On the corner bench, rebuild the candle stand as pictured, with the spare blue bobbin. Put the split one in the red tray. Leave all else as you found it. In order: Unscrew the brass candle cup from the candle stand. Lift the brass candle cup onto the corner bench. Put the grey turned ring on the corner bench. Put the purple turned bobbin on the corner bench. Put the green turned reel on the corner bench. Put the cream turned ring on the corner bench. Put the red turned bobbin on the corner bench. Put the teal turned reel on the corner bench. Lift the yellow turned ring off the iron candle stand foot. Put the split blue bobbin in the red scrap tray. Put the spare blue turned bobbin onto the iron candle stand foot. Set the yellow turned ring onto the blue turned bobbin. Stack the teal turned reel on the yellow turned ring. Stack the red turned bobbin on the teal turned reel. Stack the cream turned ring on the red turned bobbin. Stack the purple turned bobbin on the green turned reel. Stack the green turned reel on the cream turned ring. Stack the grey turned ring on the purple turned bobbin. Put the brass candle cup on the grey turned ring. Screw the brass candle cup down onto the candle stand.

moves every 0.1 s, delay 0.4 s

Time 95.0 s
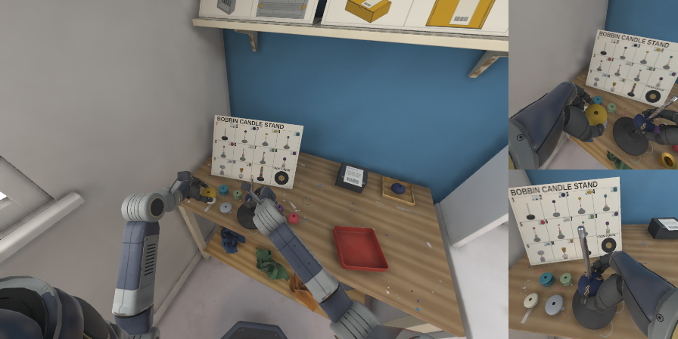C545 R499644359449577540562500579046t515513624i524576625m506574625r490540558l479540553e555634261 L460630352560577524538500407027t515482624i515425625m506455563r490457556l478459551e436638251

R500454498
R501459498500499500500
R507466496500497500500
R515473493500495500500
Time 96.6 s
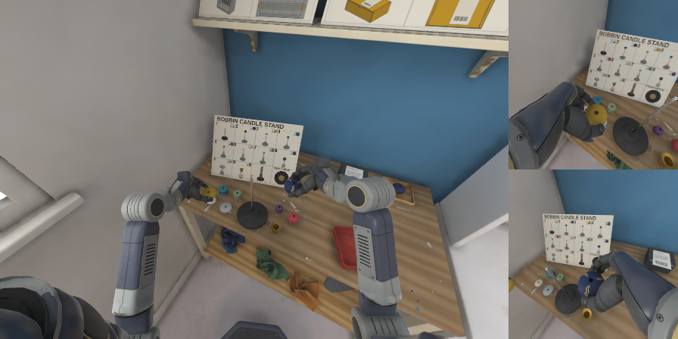C545 R536618343437576515523500597046t515513624i524575625m506574625r490542556l478542551e566635254 L460630352560577524538500407027t516482625i515425625m506455563r490457556l478459551e436638251

R544525482500486500500
R544525482500486499500
R543525482500486499500
R542524483500486500500
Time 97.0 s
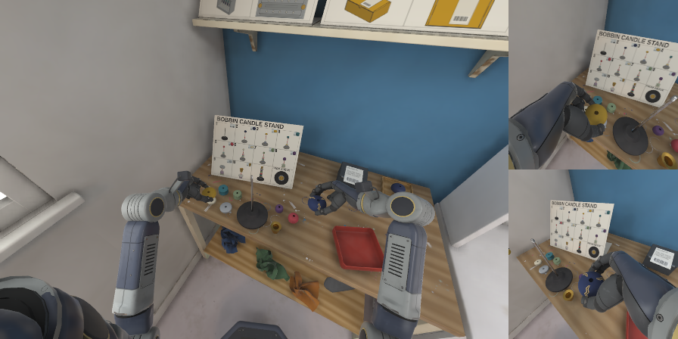C545 R555629335436577502503500600046t515513624i524575625m506574625r490542556l478542551e567636249 L460630352559577524538500407027t516482625i515425625m506455563r490457556l478459551e436638251

R541524483500485500500
R539525484500486499500
R532528487500489499500
R523531490500493499500
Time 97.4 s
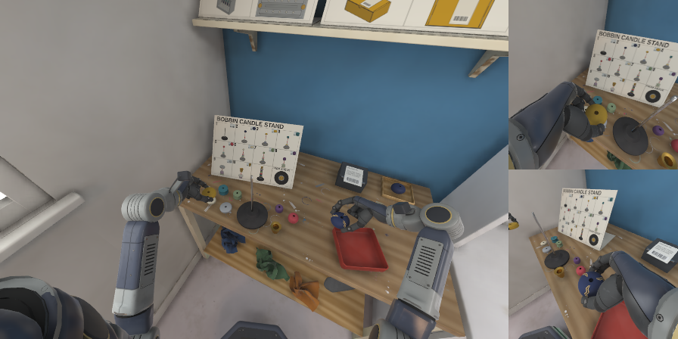C545 R574640326437576488482500598046t515513624i524575625m506574625r490542556l478542551e574634251 L460630352559577524538500407027t516482625i515425625m506455563r490457556l478459551e436638251

R513529493500497499500
R504523497500499499500
R500513498 Lt500488498
hold
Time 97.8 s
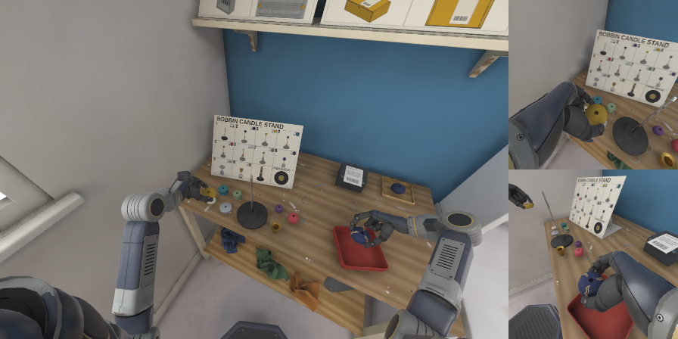C545 R589653320439576477464500593046t515513624i524575625m506574625r490542556l478542551e582630253 L460630352559577524538500407027t516482625i515425625m506455563r490457556l478459551e436638251

hold
hold
hold
hold
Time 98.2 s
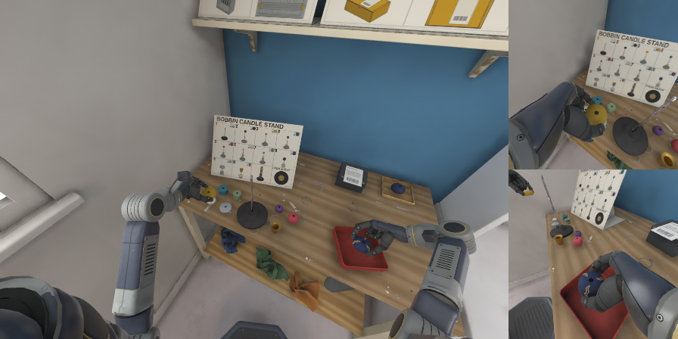C545 R592661318440576476462500593046t515513624i524575625m506574625r490542556l478542551e582630253 L460630352559577524538500407027t515482625i515425625m506455563r490457556l478459551e436638251

R499499500
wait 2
Rt499512498i498493499m501492498r500501500
hold
R500500499
R500507499
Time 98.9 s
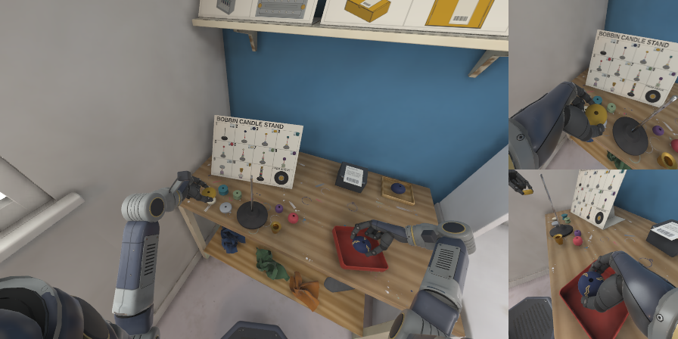C545 R592661318440577476462500593046t515513624i524575625m506574625r490542556l478542551e582630253 L460630352559577524538500407027t515482625i515425625m506455563r490457556l478459551e436638251

R499515499
R499521500e502500498
R499523499
R500519499
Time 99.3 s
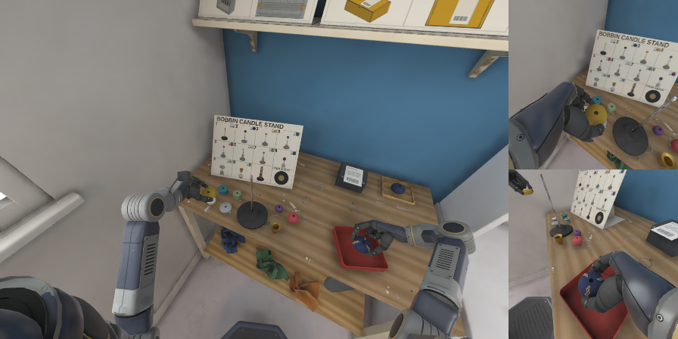C545 R592662318441577476462500593046t514513624i523575625m507573625r490543556l478542551e582630253 L460630352559577524538500407027t515482625i515425625m506455563r490457556l478459551e436638251

R499513499t501513499i499494499m500493498
R500506499
hold
hold
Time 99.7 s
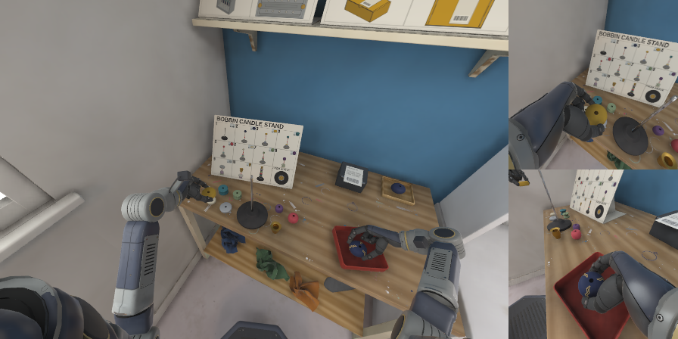C545 R592672318440576476462500593046t514513624i523575625m507573625r490543556l478542551e582630253 L460630352559577524538500407027t515482625i515425625m506455563r490457556l478459551e436638251

hold
Rt501506500i500497500m500497500
Rt500500499i500499500m500499500
Rt500499500i500502500m500502500
Rt500498500i499503500m500503500
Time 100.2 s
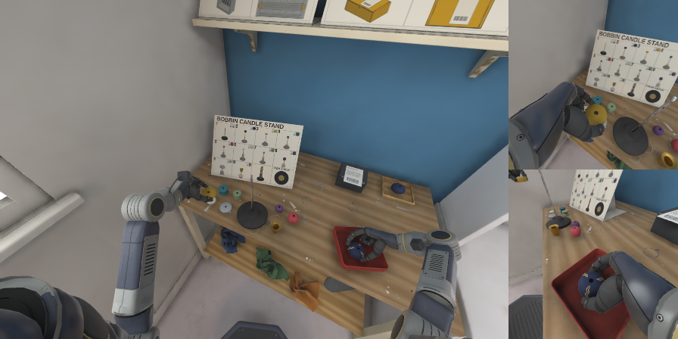C545 R592673319440577476462500593047t514512624i523575625m507573625r490543556l478542551e583630253 L460630352559577524538500407027t515482625i515425625m506455563r490457556l478459551e436638251

Rt500497500i500504500m500504500
Rt500493500i500509500m500512500r500499502l500499501
Rt501494500i500509500m499515500r500500504l501498505
Rt501498500m499515500r500499504l500499504
Rt501502501m498510501r500497504l501498504
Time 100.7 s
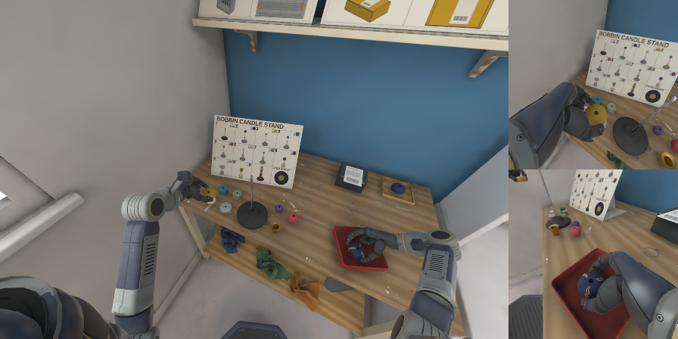C545 R592673319440577476462500593052t514509624i523578626m507575625r490543556l478542551e583630253 L460630352559577524538500407027t515482625i515425625m506455563r490457556l478459551e436638251

Rr500497504l500499504
R500495500r500499505l501499504
R503487502m499502501
R505475504m500497500
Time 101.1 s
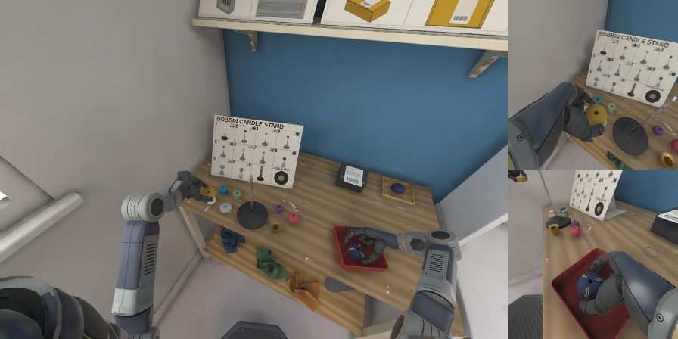C545 R592673319440577476462500593069t515505624i523587626m507591625r490541561l478540555e583630253 L460630352559577524538500407027t515482625i515425625m506455563r490457556l478459551e436638251

R505464505m501494500
R499464506500503500500t500502500m501499500
R490473506500508500500t500498500i501502500m501499500
R479481506500513500500
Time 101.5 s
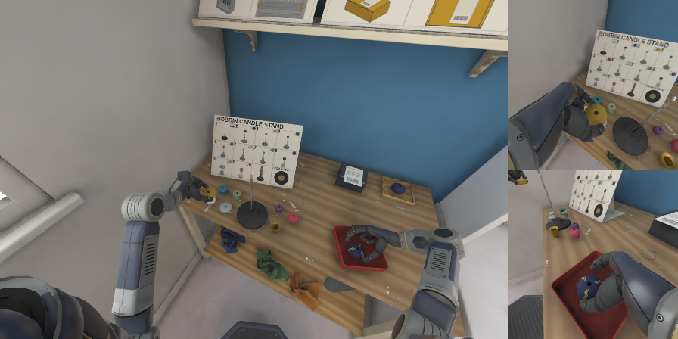C545 R593668320441577476462500593068t515506625i523587626m505593626r490540566l479539559e584629253 L460630352559577524538500407027t515482625i515425625m506455563r490457556l478459551e436638251

R470484508500516500500
R465485509500516501500
R465484509500516501500
R465484509500517500500
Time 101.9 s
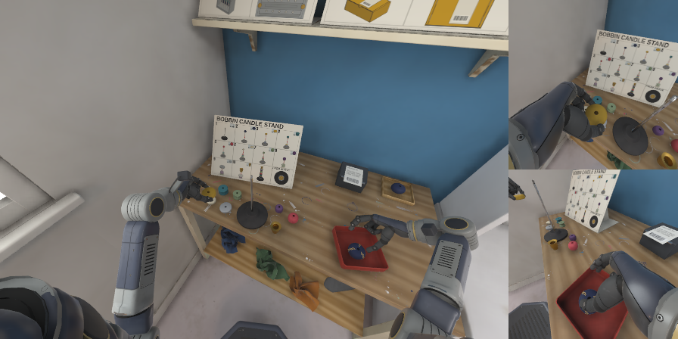C545 R589655323439577483473500596068t515505625i524588626m507590626r490540566l479539559e579632252 L460630352559577524538500407027t515482625i515425625m506455563r490457556l478459551e436638251

R465485509500517500500
R464484509500516501500
R464484509500516500500
R464484509500517500500
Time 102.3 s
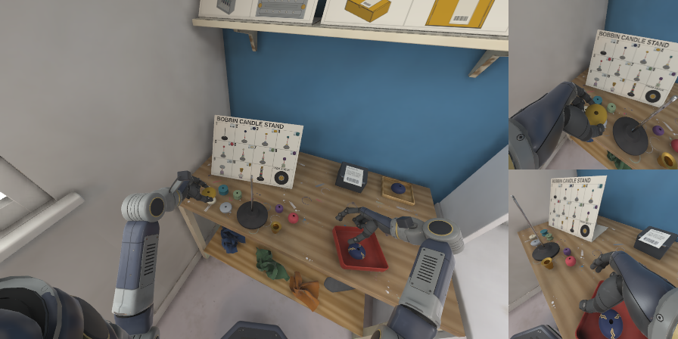C545 R574648328436577499498500600069t515505625i524589626m507589626r490540566l479539559e566637245 L460630352559577524538500407027t515482625i515425625m506455563r490457556l478459551e436638251

R465484509501517500500
R465485509501517500500
R464485509500517500500
R464484509500516501500
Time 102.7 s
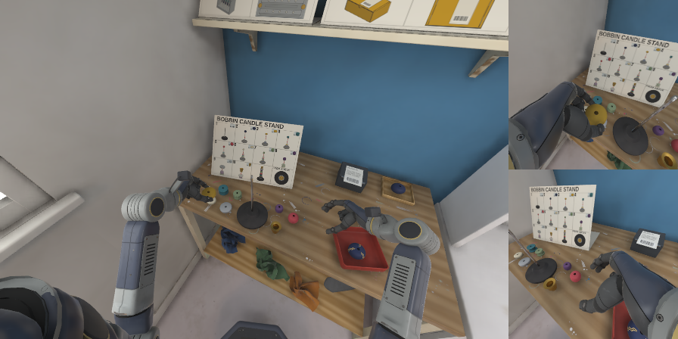C545 R559642334438577515524501597069t515505625i524589626m507589626r490540566l479539559e557639238 L460630352559577524538500407027t515482625i515425625m506455563r490457556l478459551e436638251

R465484509500516501500
R471486508501514500500
R479489506501511500500
R487494503501507500500
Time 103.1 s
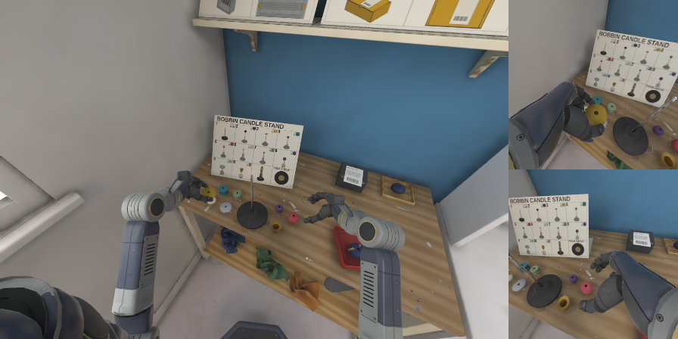C545 R543635339444577530547500588069t515505625i524589626m507589626r490540566l479539559e554639234 L460630352559577524538500407027t515482625i515425625m506455563r490457556l478459551e436638251

hold
R499499499
hold
hold
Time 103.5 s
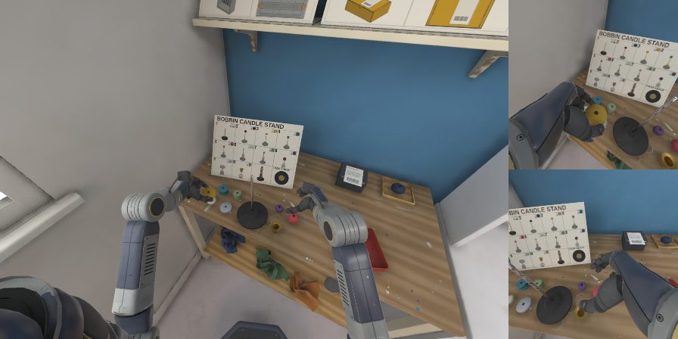C545 R534630342450577540561499579069t515505625i524589626m507589626r490540566l479539559e556639238 L460630352559577524538500407027t515482625i515425625m506455563r490457556l478459551e436638251

R501500499
hold
R500500498499500500500
R499500498 L499499499 B501498502
R498500497 L498499498 B502496503
R498500496500501501500 L498500498500501500500 B503494504
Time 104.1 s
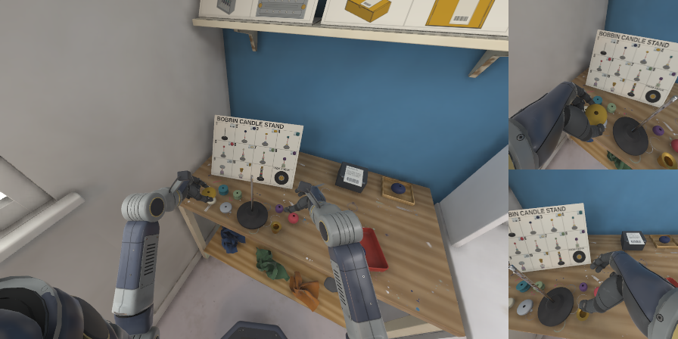C545 R533630342450577540561499579069t515505625i524589626m507589626r490540566l479539559e556639239 L460630352559577524538500407027t515482625i515425625m506455563r490457556l478459551e436638251

R498499495 L498500498 B504493505
R497499494501501500500 L497499498500501500500 B504492506
R496500494501502499500 L496499497500502500500 B505491506
R494500493500502500500 L495499497 B505489507
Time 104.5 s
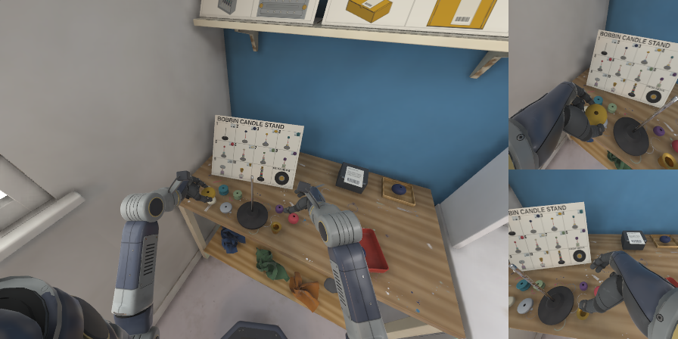C545 R533630341450577540562500579069t515505625i524589626m507589626r490540566l479539559e556639238 L459630352560577524537500407027t515482625i515425625m506455563r490457556l478459551e436638251

R494499493 L495499497500501500500 B506488508
R495499492500502500500 L496499497500502500500 B506487509
R494500492500502500500 L495499497500502500500 B507487509
R494500492500502500500 L494500497500502500500 B507486510
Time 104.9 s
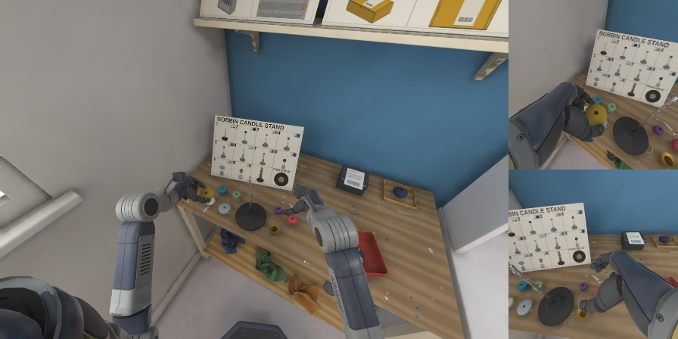C545 R531630339451577541564500577069t515505625i524589626m507589626r490540566l479539559e556639236 L457630351560577522535500406027t515482625i515425625m506455563r490457556l478459551e436638251

R493500491500502500500 L494500497500502500500 B507486510
R493500491500502500500 L494499497500502500500e495499498 B507486510
R493499491500502500500 L494499496501502500500e495499498 B507486510
R493499492500502500500 L494500496500502500500e497500499 B507485510
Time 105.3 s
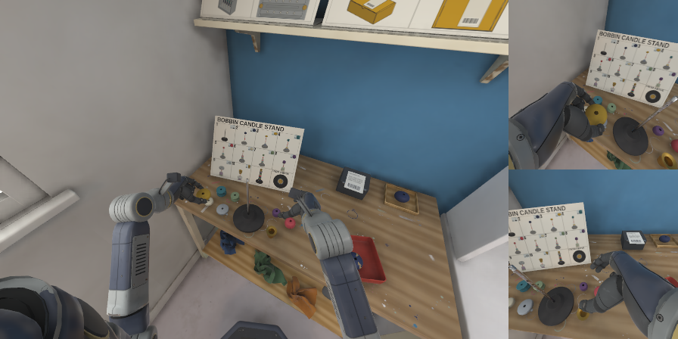C545 R528630336452577543566500575069t515505625i524589626m507589626r490540566l479539559e555639234 L455630350561577521533500405027t515482625i515425625m506455563r490457556l478459551e436638251

R493500492 L495500497500502500500 B507486510
R494500492500501500500 L496499498 B507487509
R494499493500502500500 L495499497500502500500 B506487509
R493499493500502500500 L494499497 B506488509
